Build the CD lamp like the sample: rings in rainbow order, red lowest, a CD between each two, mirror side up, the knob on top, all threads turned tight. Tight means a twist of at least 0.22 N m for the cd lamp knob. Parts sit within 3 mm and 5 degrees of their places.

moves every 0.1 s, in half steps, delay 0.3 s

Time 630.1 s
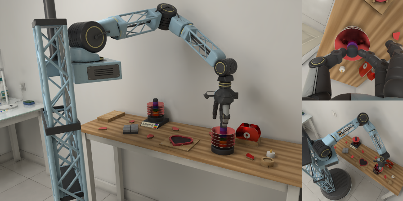C515 R588611555500600500516500599028t500472676i530594676m500524677r470595677e521478625

R500502500500584500500e497516507
R500502500502584500500
R500502500500584500500
R502502498500584500500t500508498m500488496
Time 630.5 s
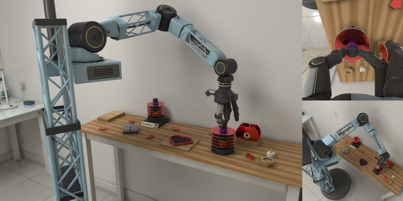C515 R588611555500600500570500571028t500472676i530594676m500524677r470595677e520480626

R500502498500584500500t500503499m500495498
R500502498502586500500t500499500m500500501e499512504
R500502498502580500500m500501500
R500502498500550500500t500499500
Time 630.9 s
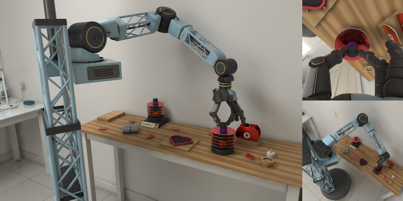C515 R589611555500600500598500518028t500472676i530594676m500524677r470595677e520482627

Rt500499500m500500499
R500500500500502500500t500498500m500501500
Rt500495500m500504500
Rt500496500
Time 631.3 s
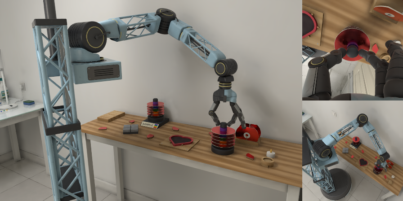C515 R589612555500600500596500473032t500471676i530594676m500526678r470595677e520484628

Rt500498500i500509496r500509496
R500498500500484500500i500517491r500517491
R500500500500454500500i500517490m500501500r500517490e515458473
R500500500500428500500i500516489r500513491e526412444
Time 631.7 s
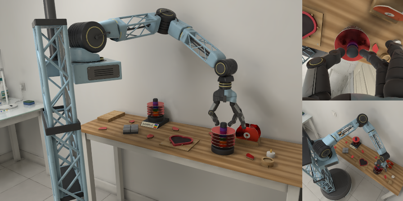C515 R589612555500600500596500473039t500467676i530594676m500529678r470595676e520484628

R502496498500416500500i500514490r500511492e523412442
R500496498500414500500i500510492r500511491
R498500502498414500500i500507495r500508493
R498500502498414500500r500504496
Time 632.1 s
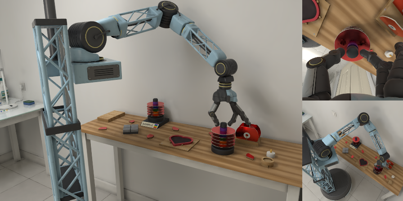C515 R589612555500600500600500509040t500467676i530615664m500530678r470614666e522475622

R500500500500414500500r500505496
R500498498500414500500r500503497
R500500500500414500500r500504496
R500498500500414500500r500502498
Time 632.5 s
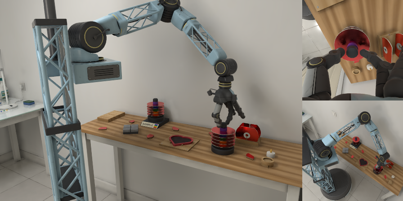C515 R588612555500600500575500566041t500467676i530624657m500530678r470620661e524468617

R500500500500412500500
R502500498500414500500
R500500500500414500500e509474472
R500498500500412500500
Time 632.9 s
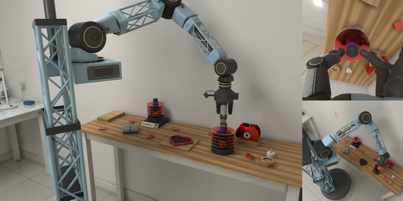C515 R588612555500600500522500598041t500467676i530624657m500531678r470625657e526464613

R500498498500410498500
R500500500500410498500
R498500500500410500500
R500498502500410500500e507474464
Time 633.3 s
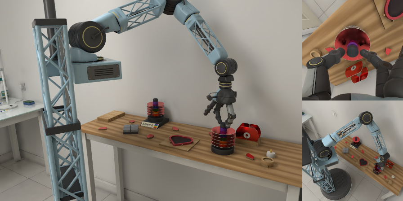C515 R588611555500600500459500591041t500467676i530624657m500531678r470625656e527459607

R500498500500408500500
R500498498500408500500
R500498498498406500500e510474455
R498500500500404500500
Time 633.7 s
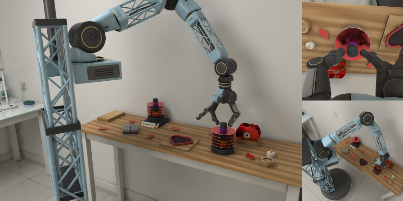C515 R588612555500600500412500547041t500467676i530624657m500531678r470625656e529453600

R500498500500402500500
R500500498500400500500
R500500502500398500500t500503500m500497500
R498500500500396500500t500505500m500495500
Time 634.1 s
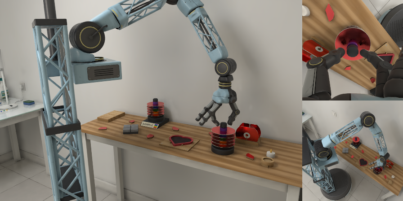C515 R588611555500600500402500480041t500467676i530624657m500531678r470625656e531448591

R500498500500392500500t500505500
R500498500500390500500t500505500m500496500e510480435
R500498500500422500500t500505500m500495500
R500500498502506500500t500501500m500498500r500499501
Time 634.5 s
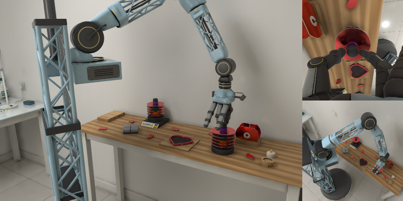C515 R588612555500600500442500418034t500470676i530624657m500527678r470625656e533444581

R498500500502578500500t500504498i500498502m500494498r500497503
R498500502500608500500t500508497i500494505m500490496r500493506
R500500500500610500500t500509497i500493506m500488496r500493506
R500500500500606500500t500509497i500492506m500487496r500492506
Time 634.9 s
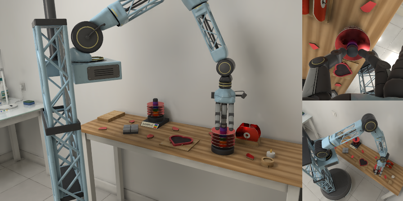C515 R588611555500600500467500406031t500471676i530624657m500526678r470625657e534441573

R500500500500604500500i500492506r500492506
R500500500500602500500i500492506r500492506e490524553
R500500500500598500500i500492505r500492505
R500500498500596500500i500492505r500492505
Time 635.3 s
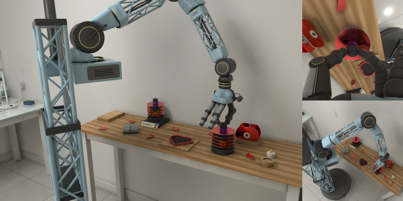C515 R588611555500600500410500457029t500473676i530616664m500524678r470616664e532445585

R498500498500594502500i500492505r500492505
R498500500500594502500i500492504r500492505e491524538
R498502498500592500500
R498500498500590500500e487534549
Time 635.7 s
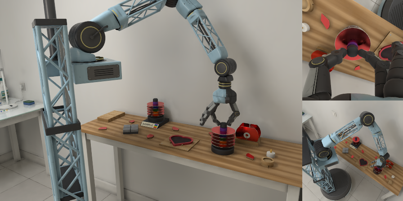C515 R588611555500600500404500527028t500473676i530606671m500524678r470606671e530450596

R498500500500590500500i500495502
R498500500500590502500
R498500498500588502500
R498500498500588500500
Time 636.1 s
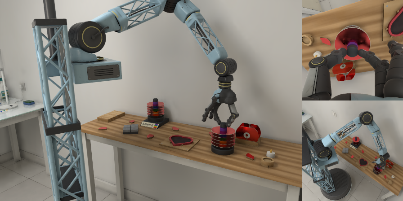C515 R588611555500600500441500581028t500472675i530599674m500524678r470600675e528456604

R496502499500588500500
R496502501500586502500
R498500500500586502500
R496500501500586500500
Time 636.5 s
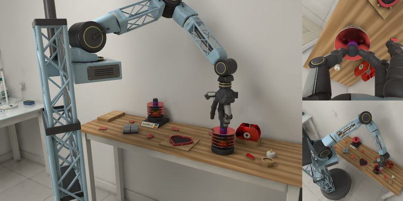C515 R588611555500600500493500600028t500473675i530595676m500524678r470600675e526462611

R496502501500586500500
R496502501500586500500
R496502501500586502500
R496500501502586502500
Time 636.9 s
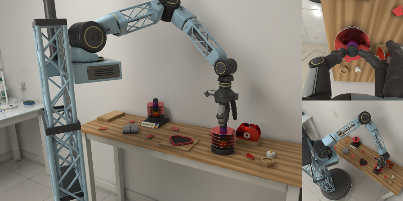C515 R588611555500600500560500580028t500473675i530595676m500524678r470600675e524467616

R496502501502586500500t500507498m500490497
R496502501500588500500t500503499m500496499e490528522
R496500503500588500500t500499500m500499500
R498502502500574502500m500500499e490540524
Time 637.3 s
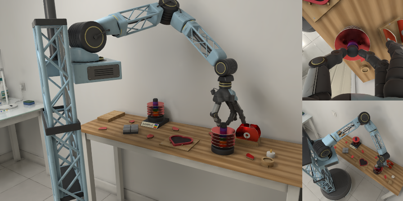C515 R588611554500600500595500530029t500473675i530595676m500525678r470600675e523471619

R498502500500540502500t500498500m500500499
R498502498500512500500
Rt500497500m500501500
Rt500497500m500503500
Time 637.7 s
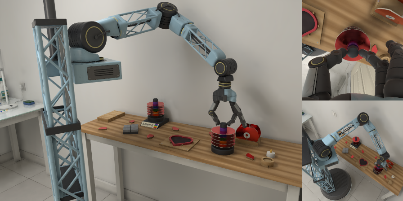C515 R588612555500600500597500474032t500472675i530595676m500527678r470600675e521477624

hold
hold
Rt500499500i500513493m500501500r500511493
Rt500499500i500517491r500518488
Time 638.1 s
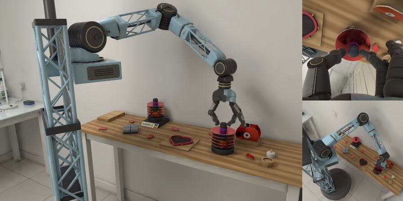C515 R588612555500600500596500472037t500469675i530595676m500529678r470600675e521478625

R500502500t500499500i500517490r500519487
Ri500515490r500514489
Ri500513490r500508493
R500498500500498500500t500499500r500505496
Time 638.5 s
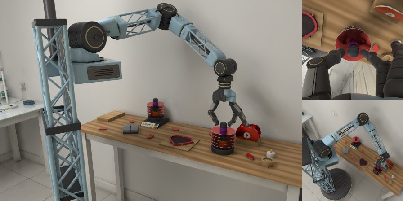C515 R588612555500600500596500473039t500468675i530608669m500531678r470612667e521478625

R498500500500472500500i500505496e511464475
R500500500500438500500r500501499e518440458
R502496498500418500500i500501499
R500498500500414500500r500501499
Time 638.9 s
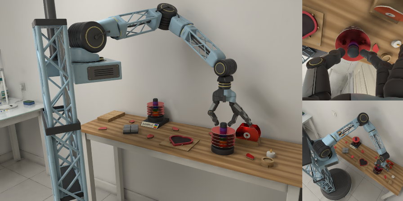C515 R588612555500600500597500475040t500467675i530623659m500531678r470624657e521478624

R498500502500414500500r500504496
R500500500500414500500i500503497
R501498496498414500500e508478478
R500500500498414500500r500504496
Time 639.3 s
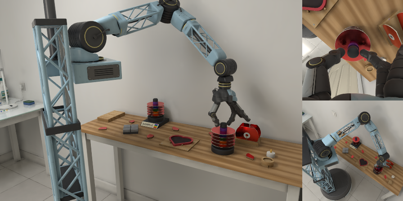C515 R588612555500600500595500532040t500467675i530622659m500531678r470622660e524469618

R500498502500412498500
R498500500500412500500
R502498498500414500500
R500500500500412500500
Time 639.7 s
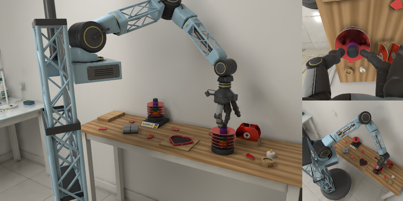C515 R588612555500600500558500582040t500467675i530622660m500531678r470622660e525465614

R500500500500410500500
R500500500500410500500
R502498500500412500500
R500500500500410500500
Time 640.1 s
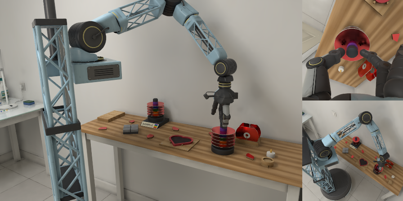C515 R588612555500600500497500600040t500467675i530622659m500531678r470622660e527460609

R500500500500408500500e509472462
R500498500500406498500
R500498498500406498500
R500498500500408500500
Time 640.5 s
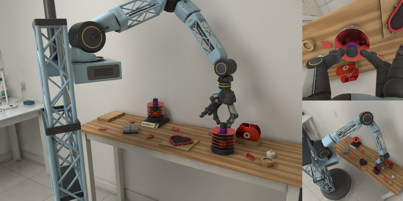C515 R588612555500600500437500577040t500467675i530622659m500531678r470622660e528456603

R500500500500406500500
R500500500500404500500e511476451
R500500498500402500500
R500500500500398500500
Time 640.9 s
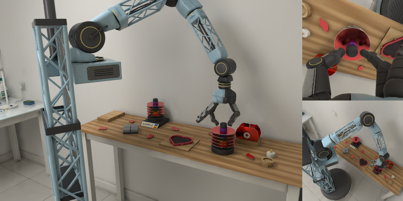C515 R588612555500600500402500520040t500467675i530622659m500531678r470622660e530450594

R500498502500394500500t500502500i500503497m500498500r500503497e509478443
R500498500500390500500t500505500m500496500
R500498498500390500500t500508500m500496500
R500500500500388500500t500504500i500503497m500496500
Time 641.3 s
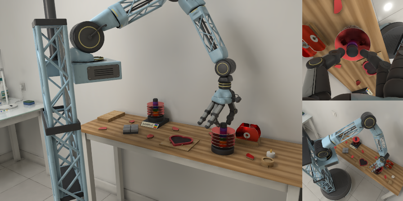C515 R588612555500600500414500450040t500467675i530622659m500531678r470622660e532445584

R500500500500414500500t500500501m500496500
R500500500500496500500t500501500m500499500e502498489
R500500500500574500500t500504499i500502498m500494498r500502498e496506529
R498500502500610500500t500508498i500498501m500490497r500498501
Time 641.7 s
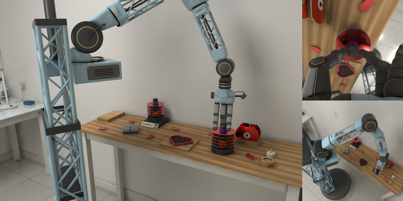C515 R588612555500600500476500403032t500472676i530621660m500527678r470621660e534442573

R498500502500614500500t500509497i500494504m500488496r500494505
R500500500500612500500i500493505r500493505
R500500500500608500500t500509497i500496503m500488496r500495504
R498500500500604500500i500499501r500496503
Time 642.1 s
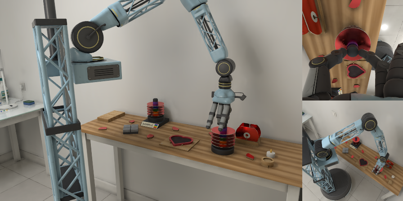C515 R588612555500600500433500426029t500473676i530617664m500526678r470617664e534442576

R498500498500600500500i500501499r500494504e491520547
R498500498500596500500i500501499r500497502
R498500498500594500500
R498500500500594500500i500502499r500498501
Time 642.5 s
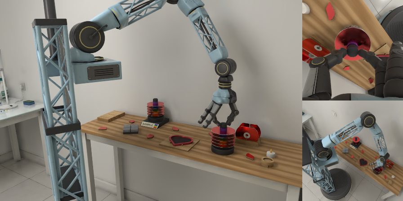C515 R588612555500600500400500494029t500473676i530608670m500525677r470611668e532447589

R496500501500594500500
R496502499500592502500
R496500499500592502500m500489497r500497502e487534547
R496500501500590500500
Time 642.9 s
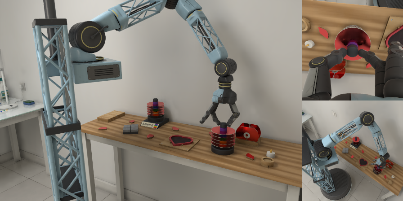C515 R588612555500600500419500559029t500473676i530605672m500525677r470606671e530452598

R496500501500588500500
R496502501500588502500r500500499
R496502501500586502500
R496502501500586500500r500499500
